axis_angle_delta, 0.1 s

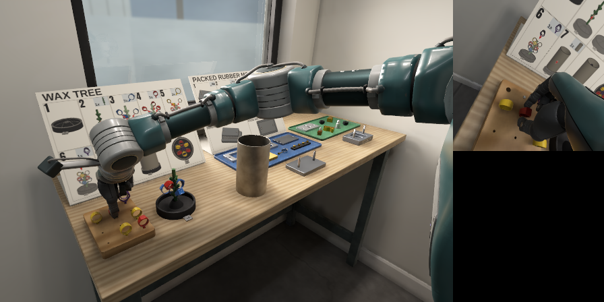R 643 61 44, 2 0 -100, 93 -38 2, 8, tips 15 30 124, 15 63 126, 7 44 74, -10 40 66, -22 39 60. Camera 142 304 414, 55 -73 -41, -79 -61 2

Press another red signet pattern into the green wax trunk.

position: 0.0 0.0 0.0; gripper: 0.1; thumb: 0.0 0.4 0.0; index: 0.1 -0.5 0.0; middle: -0.1 0.0 0.0; ring: 0.0 0.0 -0.1; little: 0.0 0.0 0.0
